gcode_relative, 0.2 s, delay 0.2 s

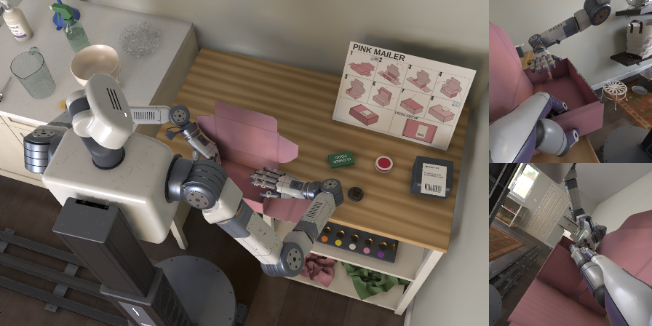R 304 -328 812, -3 58 -82, 12 81 57, 30, tips 56 104 75, 27 143 97, 4 154 102, -18 145 98, -40 124 84. L 331 -80 838, -46 0 -89, 12 99 -6, 3, tips 19 -42 121, 21 -60 125, 4 -60 124, -12 -61 121, -27 -60 109. Base. Camera -504 -559 2399, 49 19 -85, 26 -96 -7

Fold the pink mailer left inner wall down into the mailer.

T1 G91 G1 X0.0 Y0.0 Z0.0 A0.0 B0.0 C0.0 S30.6
T1 M100 (thumb) -2.2 0.8 -0.4
T1 M100 (little) 0.0 -2.4 1.9
T2 G91 G1 X-0.3 Y0.1 Z-0.1 A0.0 B-0.2 C0.0 S0.0
